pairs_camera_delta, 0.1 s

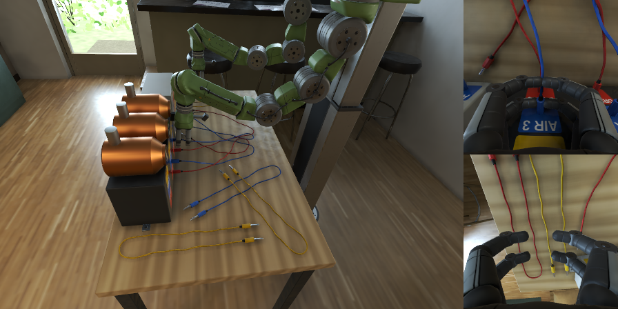R -178 -382 1286, -5 75 66, 5 66 -75, 33, tips 18 -24 131, 18 25 130, -18 24 131, -18 -25 131. L -196 -50 947, -17 75 64, 15 66 -73, 0, tips 18 8 129, 18 -4 130, -18 -11 128, -18 11 128. Base. Camera 672, 6 -75 -66

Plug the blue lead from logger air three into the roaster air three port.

R: position x=-3 y=+1 z=+1 rotation rx=+0.0 ry=+0.1 rz=-0.2 grip=-1 thumb thumb_x=+0 thumb_y=+0 thumb_z=+0 index index_x=+0 index_y=+0 index_z=+0 middle middle_x=+0 middle_y=+0 middle_z=+0 ring ring_x=+0 ring_y=-1 ring_z=+0 | L: position x=-2 y=+1 z=+1 rotation rx=+0.0 ry=+0.0 rz=+0.0 thumb thumb_x=+0 thumb_y=-20 thumb_z=-16 index index_x=+0 index_y=+30 index_z=-27 middle middle_x=+0 middle_y=+29 middle_z=-23 ring ring_x=+0 ring_y=-30 ring_z=-23 | base forward=+0 left=+0 turn_left=+0.0
